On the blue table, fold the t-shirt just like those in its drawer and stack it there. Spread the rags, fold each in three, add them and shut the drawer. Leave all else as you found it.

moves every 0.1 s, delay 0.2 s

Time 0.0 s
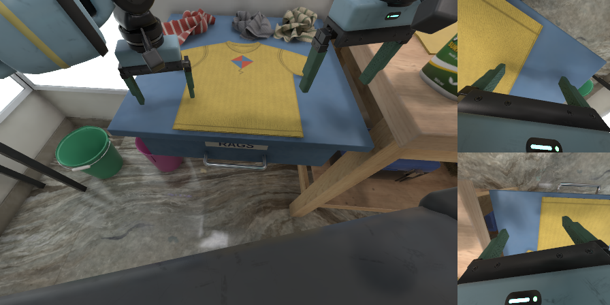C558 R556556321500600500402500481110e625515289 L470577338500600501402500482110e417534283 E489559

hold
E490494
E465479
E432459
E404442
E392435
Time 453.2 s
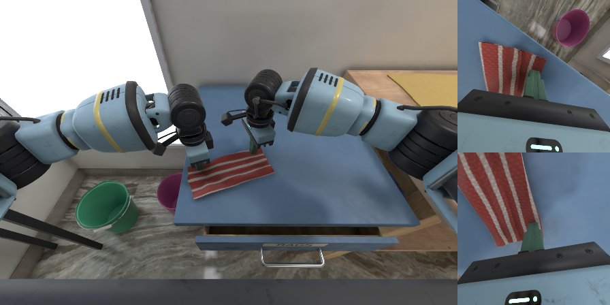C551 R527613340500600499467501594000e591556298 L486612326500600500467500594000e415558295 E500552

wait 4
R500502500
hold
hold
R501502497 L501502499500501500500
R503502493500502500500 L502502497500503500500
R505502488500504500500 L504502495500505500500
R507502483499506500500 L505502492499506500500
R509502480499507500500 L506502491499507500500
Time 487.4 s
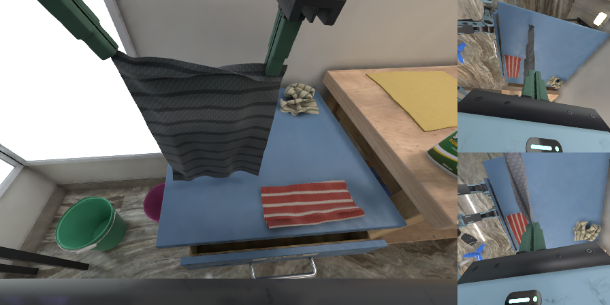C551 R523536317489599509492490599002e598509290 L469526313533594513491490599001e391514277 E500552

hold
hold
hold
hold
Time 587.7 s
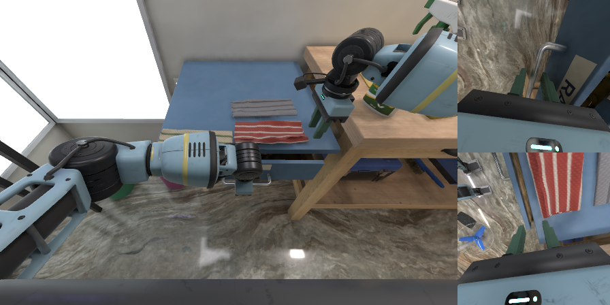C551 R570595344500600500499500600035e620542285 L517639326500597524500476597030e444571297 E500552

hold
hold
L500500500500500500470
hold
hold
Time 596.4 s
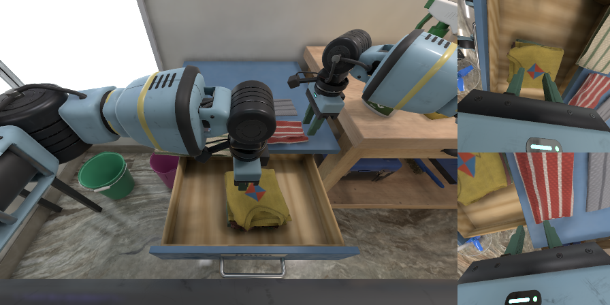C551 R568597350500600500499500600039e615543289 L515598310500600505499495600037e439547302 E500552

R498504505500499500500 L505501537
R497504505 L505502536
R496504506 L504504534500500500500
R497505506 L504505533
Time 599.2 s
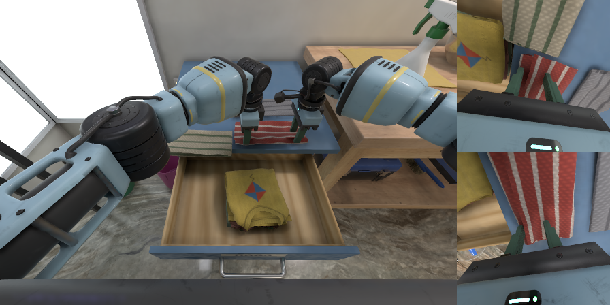C551 R564613356500600501497499600039e608551293 L521612355500600501497499600040e470552297 E500552

L500500500500500500503
hold
hold
hold
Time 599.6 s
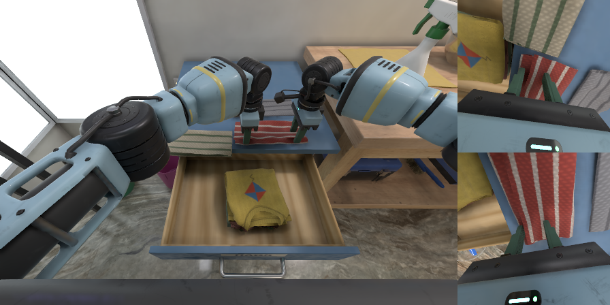C551 R564613356500600501497499600039e608551293 L521612355500600501497499600039e470552297 E500552

R500501500
R500502500 L500502500
R500504500 L500504500
R500504500 L500505500
R500505500 L500505500
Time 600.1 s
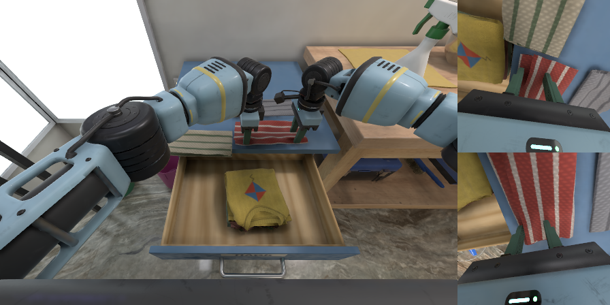C551 R564613356500600501497499600039e608551293 L521612355500600501497499600039e470552297 E500552

L500505500
hold
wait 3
R500505500499500500492 L500505500499500500490
L500505499499500500490
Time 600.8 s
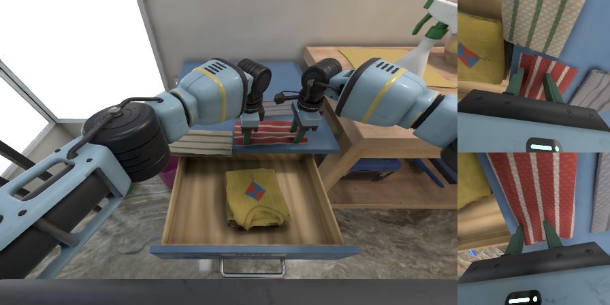C551 R564614356500600501497499600039e608551293 L521612356500600502497498600039e470553298 E500552

R500505499500500500490 L500505499499500500490
hold
R500505498499500500494 L500504498499500500490
R500505498 L500504497499500500490
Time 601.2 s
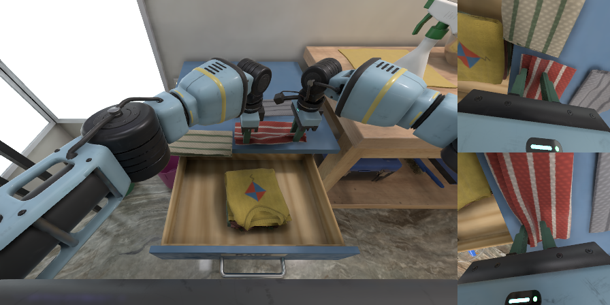C551 R564613356500600502497498600025e608551293 L521612356500600502497498600028e470552298 E500552

R500505498499500500494 L500505498499500500495
R500505497 L500505498
R501505497499500500494 L500505498499500500494
L500505497
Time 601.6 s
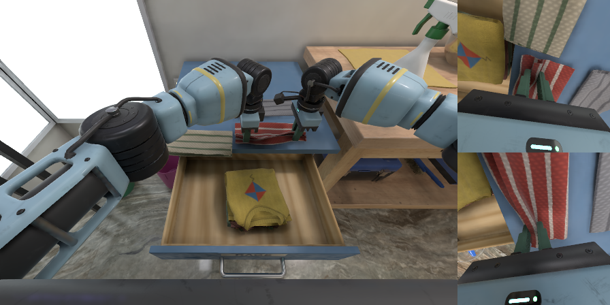C551 R563613356500600502497498600014e608551293 L521612355500600502497498600015e469553298 E500552

R500505498 L499505498499500500495
R500505497 L499505498
L499505498
hold
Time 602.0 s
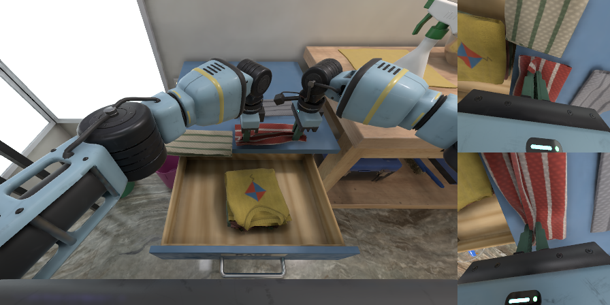C551 R563613355500600502497498600009e608551292 L522612355500600502497498600003e468553298 E500552

hold
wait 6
L500501499
L500497499499500501512
L500495500
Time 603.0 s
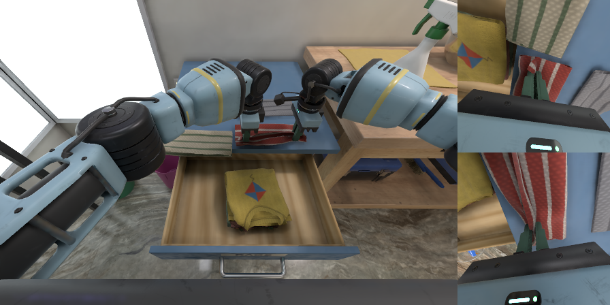C551 R563613355500600502497498600009e609551292 L521612354500600501497499600002e468553298 E500552

L500494500500500500517
L499495499
L499497499500500500512
L500498498
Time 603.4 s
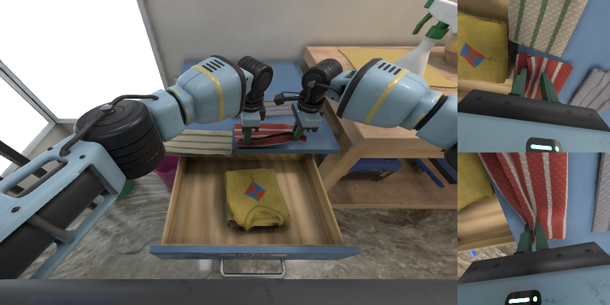C551 R563613355500600502497498600009e609551292 L521610354500600501497499600028e467552299 E500552

L501499497
hold
L500500500
hold
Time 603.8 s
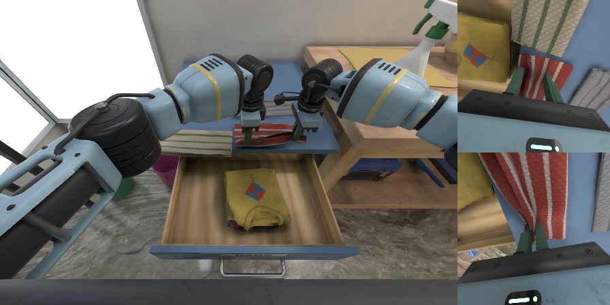C551 R563613355500600502497498600009e609551292 L521609353500600501497499600040e466552299 E500552

hold
L500504500
L500507499
L500509499
L500508500
L500506500
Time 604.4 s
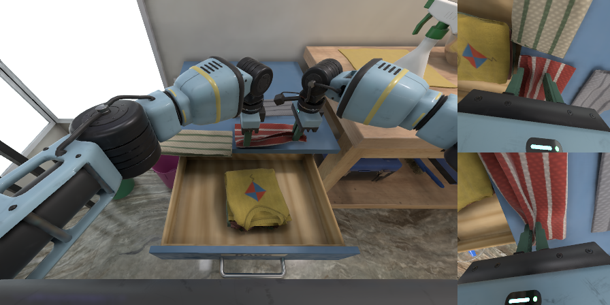C551 R563613355500600502497498600009e609551292 L521611352500600501497499600040e466553299 E500552

hold
L500503500
hold
hold
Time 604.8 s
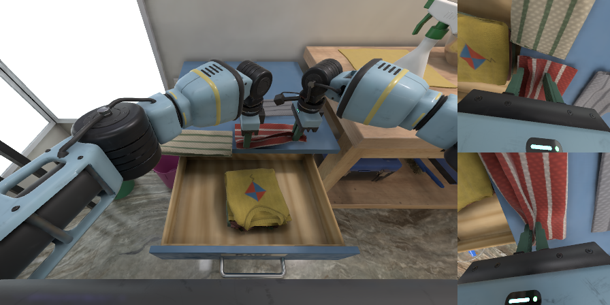C551 R563613355500600502497498600009e609551292 L521612353500600502497498600040e466553299 E500552

hold
L500504500
hold
L500505500
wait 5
L500506500500500500500
hold
L500505500
hold
hold
hold
hold
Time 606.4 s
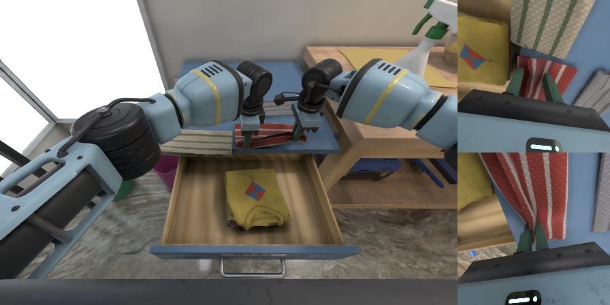C551 R563613355500600502497498600009e609551292 L521612353500600502497498600040e465554299 E500552

L500505500500500500490
L500506501500500500490
L500505502499500500490
L500505502499500500497
L500506502500500500495
L500505503
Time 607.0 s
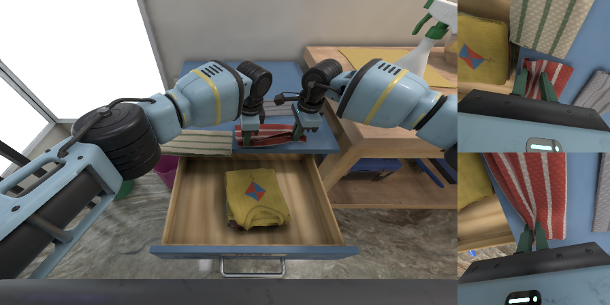C551 R563613355500600502497498600009e609551292 L521612353500600502497498600025e466553299 E500552

L500505503500500500490
L500505502499500500493
L500506502499500500491
hold
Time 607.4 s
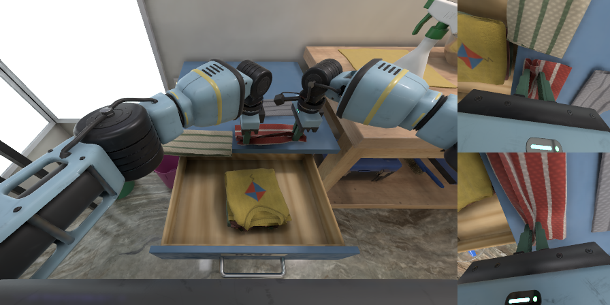C551 R563613355500600502497498600009e609551292 L521612354500600503497497600014e467553298 E500552

L500505502500500500495
L499505503500500500495
L499505503500500500495
L499505502500500500495
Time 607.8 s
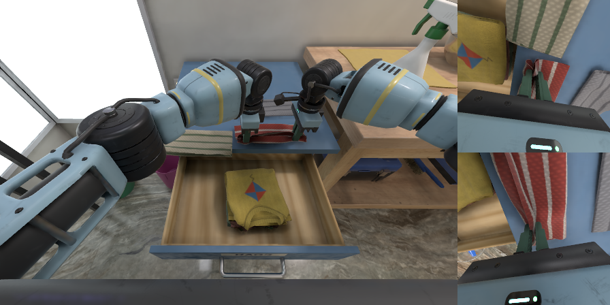C551 R563613355500600502497498600009e609551292 L521612354500600502497498600009e468553298 E500552

hold
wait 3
R501501499498501501500 L500502501499500500500
R501497498498501502500 L500498501
R500491498498502503495 L500492500498501500500
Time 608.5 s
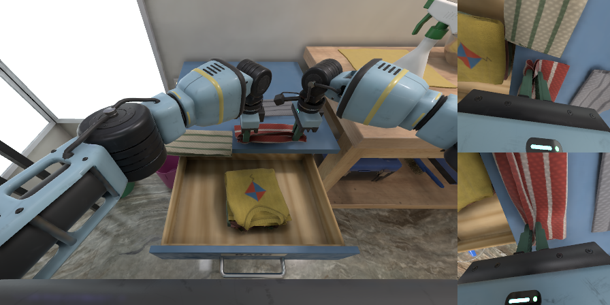C551 R563613355500600502497498600008e609551292 L521612355500600502497498600008e469553298 E500552

R500484497499502503500 L499485498498502501500
R500479496 L499479496
R499475496500499502500 L499475495500500500500
R497472494500498501500 L497472493501498500500
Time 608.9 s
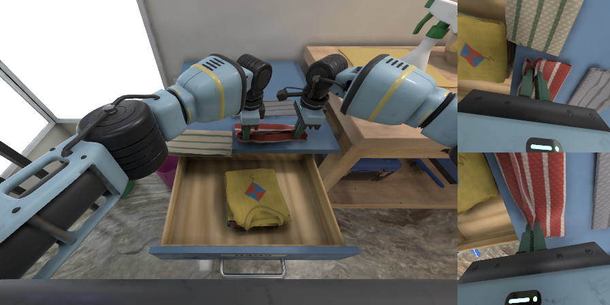C551 R564609354496600500500500600003e611549291 L521608354499600500499500600007e468550298 E500552

R496471492501497500500 L496471490502497500500
R494475493502496500500 L495476486502496500500
R492482494502495500500 L493482484501495500500
R488490494501491500500 L491490482500491500500e476495504
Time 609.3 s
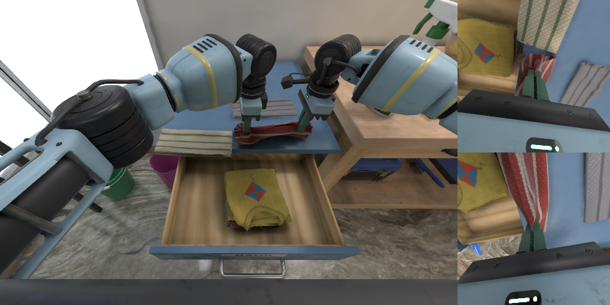C551 R562597351495600501496499600003e613544290 L520596351499600502496497600003e460546301 E500552

R485495494500486500500 L488495479499486500500
R480497493499484501500 L485497475499484500500
R476497493499484501500 L483497472499484500500
R473498492500484500500 L481497468499484500500
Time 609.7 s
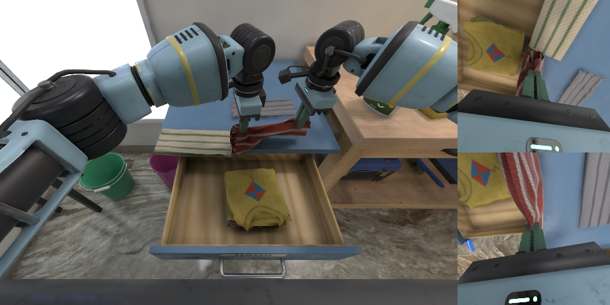C551 R557592348494600501480498598003e611543291 L516592342499600503480497598003e448545302 E500552

R471498491500484500500 L479498466499484500500
R469498491500484500500 L478498466499484501500
R467498491500484500500 L478498466499484501500
R466499490500484501500 L478499466500484501500e472503495
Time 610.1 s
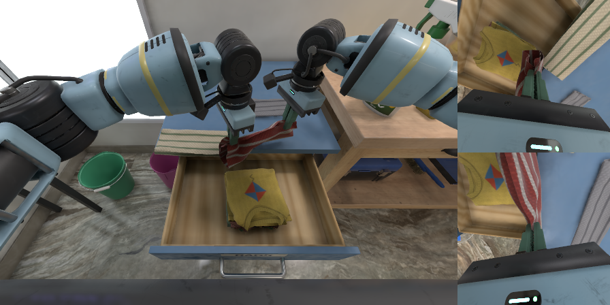C551 R545591345494600499458498591003e605543295 L507590328498600503458497590002e435547301 E500552

R466499490500484501500 L479499467500483500500e473494495
R466499490500484500500 L481499470499483500500e475487495
R467500491500484500500 L483500473499484500500e480491495
R469500492500484501500 L485500477499484501500
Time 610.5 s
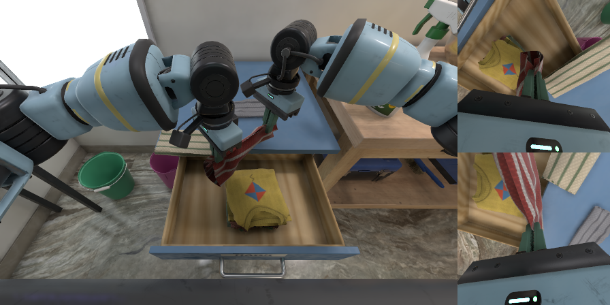C551 R530591341494600498437498578003e595542298 L498590314498600503437496577002e423546299 E500552

R470501492500484501500 L487501479499484501500
R470502492501484501500 L488501481499484501500
R470502492501484501500 L488502482500484501500
R470503493500484501500 L489503482500484501500
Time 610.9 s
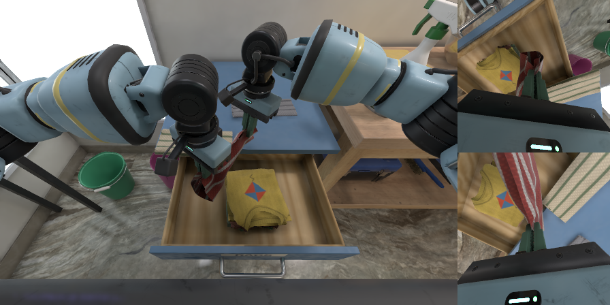C551 R517591337494600497421497561003e585543301 L492590304496600502420496560002e417546298 E500552

R470504493500484501500 L489504483500484501500
R470506493501484501500 L490505484500484501500
R469507494501484501500 L490506485500484501500
R469507494500484501500 L491507486500484501500
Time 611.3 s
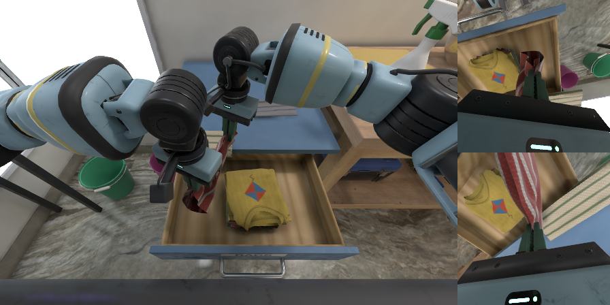C551 R504593334493600495408496540003e575544302 L487592297495600501408495539002e413547296 E500552

R469507494500484501500 L492508487500484501500
R469508494501484501500 L493508488500484501500
R470508494501484501500 L494508489500485501500
R476507496500487501500 L495507492500488501500
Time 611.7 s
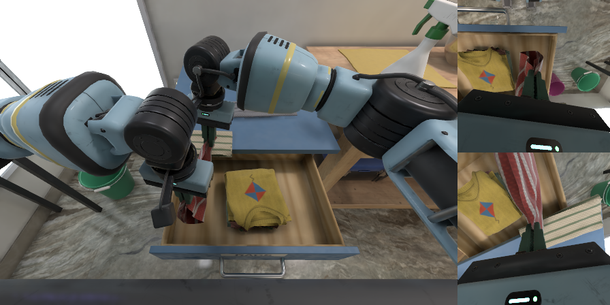C551 R491596331493600494402494517003e562545302 L483595291493600500402493516002e410549295 E500552

R483505497500492501500 L497505495500492501500
R492503498500496501500 L499502498500496500500
R498501500
R500500500 L500500500
